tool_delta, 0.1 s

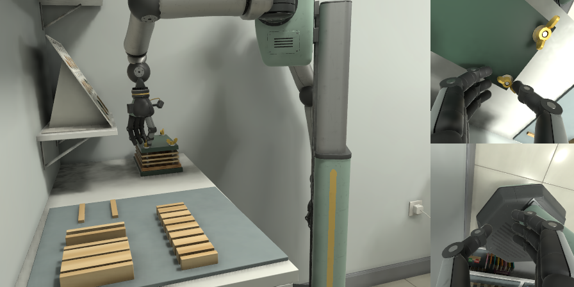R 422 724 1535, -1 100 0, 56 1 -83, 31, tips 0 -25 145, 23 23 146, 0 24 147, -23 23 146. L -253 252 1282, 1 100 0, 71 -1 -70, 33, tips 0 25 145, 23 -25 147, 0 -25 146, -23 -25 147. Base. Camera 1236, -1 21 98, 100 3 0

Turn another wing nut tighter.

R500500500500500500499t500500500i500500501m500499500r500500500 L491499500500499500503t500504501i500500500m500500500r500500500 B500500500
